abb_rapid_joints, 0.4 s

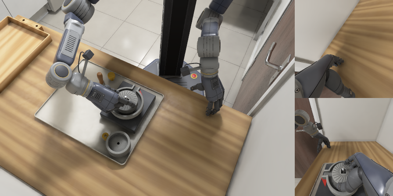R joints 49 62 -66 48 110 -86 -43, 535 -245 90, -38 49 -79, 70 70 10, 44, tips 11 9 125, 15 90 128, 6 45 63, -10 43 56, -22 42 51. L joints -48 32 30 86 -33 -93 45, 506 47 27, -14 -17 -98, -82 -53 21, 96, tips 15 11 123, 21 -104 125, 4 -104 125, -13 -105 122, -28 -103 103. Torso joints 643. Base. Camera 965 -160 834, -50 0 -87, -1 100 1
T_ROB_R: MoveAbsJ [48.8,62.1,-66.3,48.4,109.7,-85.9,-43.0], vmax, fine, tool0;
T_ROB_R: g_MoveTo 43.6;
T_ROB_R: Set_thumb [11.1,8.8,124.7];
T_ROB_R: Set_index [14.9,89.9,127.6];
T_ROB_R: Set_middle [6.2,44.9,62.7];
T_ROB_R: Set_ring [-10.1,43.1,55.7];
T_ROB_R: Set_little [-21.9,41.8,51.2];
T_ROB_L: MoveAbsJ [-47.7,31.5,30.3,85.9,-32.5,-92.8,45.3], vmax, fine, tool0;
T_ROB_L: g_MoveTo 96.0;
T_ROB_L: Set_thumb [15.1,10.6,123.2];
T_ROB_L: Set_index [21.3,-103.9,124.8];
T_ROB_L: Set_middle [3.9,-103.7,125.2];
T_ROB_L: Set_ring [-12.6,-104.6,122.0];
T_ROB_L: Set_little [-28.2,-103.1,102.9];
Set_torso [642.7];
Set_base [0.0,0.0,0.0];

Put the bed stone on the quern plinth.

T_ROB_R: MoveAbsJ [48.0,61.0,-66.1,46.2,109.1,-85.5,-45.2], vmax, fine, tool0;
T_ROB_R: g_MoveTo 28.2;
T_ROB_R: Set_thumb [15.6,45.9,117.8];
T_ROB_R: Set_index [18.8,49.9,123.6];
T_ROB_R: Set_ring [-10.4,42.6,55.9];
T_ROB_R: Set_little [-21.4,41.1,51.3];
T_ROB_L: MoveAbsJ [-47.6,31.7,30.6,85.4,-31.7,-93.1,45.0], vmax, fine, tool0;
T_ROB_L: Set_thumb [15.0,10.0,124.1];
T_ROB_L: Set_index [21.3,-103.8,125.2];
T_ROB_L: Set_middle [3.7,-100.1,126.4];
T_ROB_L: Set_ring [-12.7,-104.4,122.0];
T_ROB_L: Set_little [-28.2,-103.4,103.2];
Set_base [-0.1,0.0,0.0];
